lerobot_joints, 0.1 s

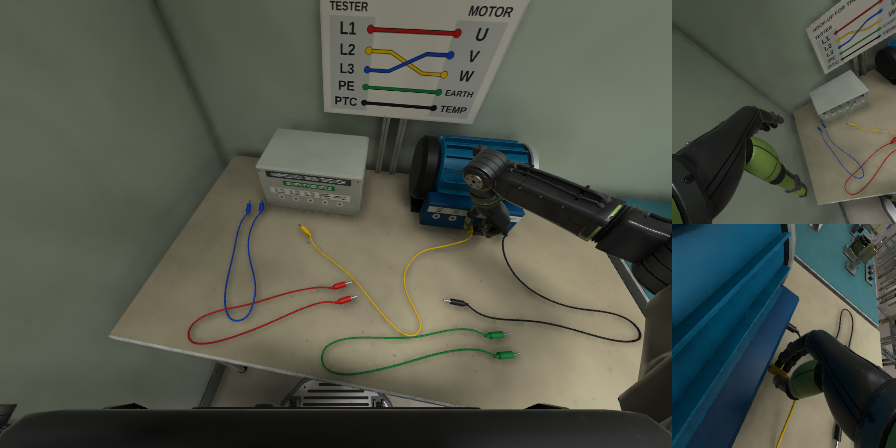R joints 70 52 -81 89 58 -100 139, 499 -370 59, 10 17 -98, -20 -96 -19, 8, tips 16 35 124, 23 58 125, 6 58 125, -10 43 56, -22 42 51. L joints 7 141 42 83 132 -93 27, 328 274 627, 0 0 -100, -100 0 0, 96, tips 15 12 123, 21 -106 124, 4 -106 125, -13 -107 122, -28 -104 102. Torso joints 473. Base. Head 0 52. Camera 98 -1 585, 62 0 -79, 0 -100 0
{"right_j1.pos": 69.8, "right_j2.pos": 52.0, "right_j3.pos": -81.0, "right_j4.pos": 88.9, "right_j5.pos": 57.8, "right_j6.pos": -100.2, "right_j7.pos": 139.4, "right_grip.pos": 9, "right_thumb_x.pos": 15.6, "right_thumb_y.pos": 35.0, "right_thumb_z.pos": 124.0, "right_index_x.pos": 23.4, "right_index_y.pos": 58.2, "right_index_z.pos": 125.2, "right_middle_x.pos": 6.3, "right_middle_y.pos": 58.0, "right_middle_z.pos": 124.7, "right_ring_x.pos": -10.0, "right_ring_y.pos": 43.0, "right_ring_z.pos": 55.8, "right_little_x.pos": -22.0, "right_little_y.pos": 41.7, "right_little_z.pos": 50.6, "left_j1.pos": 6.6, "left_j2.pos": 141.4, "left_j3.pos": 41.8, "left_j4.pos": 83.2, "left_j5.pos": 132.3, "left_j6.pos": -93.4, "left_j7.pos": 26.5, "left_grip.pos": 100, "left_thumb_x.pos": 15.0, "left_thumb_y.pos": 12.0, "left_thumb_z.pos": 123.1, "left_index_x.pos": 21.1, "left_index_y.pos": -105.6, "left_index_z.pos": 124.2, "left_middle_x.pos": 4.0, "left_middle_y.pos": -106.2, "left_middle_z.pos": 125.3, "left_ring_x.pos": -12.6, "left_ring_y.pos": -106.9, "left_ring_z.pos": 121.5, "left_little_x.pos": -28.1, "left_little_y.pos": -104.4, "left_little_z.pos": 102.2, "t1.pos": 472.6, "forward.pos": 0.0, "left.pos": 0.0, "turn_left.pos": 0.0, "pan.pos": 0.0, "tilt.pos": 51.6}

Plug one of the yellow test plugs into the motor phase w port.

{"right_j1.pos": 69.8, "right_j2.pos": 51.9, "right_j3.pos": -81.0, "right_j4.pos": 88.7, "right_j5.pos": 57.8, "right_j6.pos": -100.1, "right_j7.pos": 139.2, "right_grip.pos": 0, "right_thumb_x.pos": 16.6, "right_thumb_y.pos": 58.0, "right_thumb_z.pos": 114.5, "right_index_x.pos": 21.4, "right_index_y.pos": 46.7, "right_index_z.pos": 121.2, "right_middle_x.pos": 5.3, "right_middle_y.pos": 48.5, "right_middle_z.pos": 120.7, "right_ring_x.pos": -10.2, "right_ring_y.pos": 43.3, "right_ring_z.pos": 55.7, "right_little_x.pos": -21.6, "right_little_y.pos": 41.7, "right_little_z.pos": 50.5, "left_j1.pos": 6.6, "left_j2.pos": 141.4, "left_j3.pos": 41.8, "left_j4.pos": 83.2, "left_j5.pos": 132.3, "left_j6.pos": -93.4, "left_j7.pos": 26.5, "left_grip.pos": 100, "left_thumb_x.pos": 15.0, "left_thumb_y.pos": 12.0, "left_thumb_z.pos": 123.1, "left_index_x.pos": 21.1, "left_index_y.pos": -105.6, "left_index_z.pos": 124.2, "left_middle_x.pos": 4.0, "left_middle_y.pos": -106.2, "left_middle_z.pos": 125.3, "left_ring_x.pos": -12.6, "left_ring_y.pos": -106.9, "left_ring_z.pos": 121.5, "left_little_x.pos": -28.2, "left_little_y.pos": -104.4, "left_little_z.pos": 102.2, "t1.pos": 472.6, "forward.pos": 0.0, "left.pos": -0.1, "turn_left.pos": 0.0, "pan.pos": 0.1, "tilt.pos": 51.6}
